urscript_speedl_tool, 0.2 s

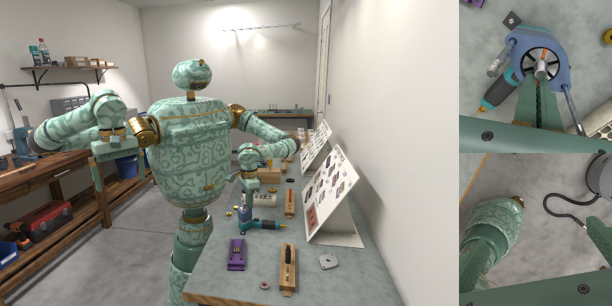R -319 288 708, 0 100 0, -78 0 -63, 110. L 60 518 970, 0 100 0, -28 0 96, 2. Base. Camera 613, -1 29 96, 100 4 0

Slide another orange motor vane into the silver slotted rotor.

speedl(in_tool([0.000, 0.000, 0.000, 0.00, 0.00, 0.00]), a=5) # right
rq_move(0) # right
speedl(in_tool([0.000, -0.001, -0.003, 0.00, 0.00, 0.00]), a=5) # left
rq_move(222) # left
set_base([0.000, 0.000, 0.00])
